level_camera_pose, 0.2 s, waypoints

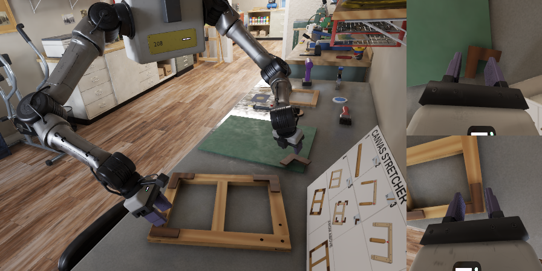R -154 514 495, 55 83 -8, -14 0 -99, 43. L 300 534 818, 35 88 32, 67 0 -74, 48. Camera 615, -4 49 87, 100 8 0
R461629374555583492486500401043 L575634454535588532567500426048

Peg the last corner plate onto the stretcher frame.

R462629374555583492486500401043
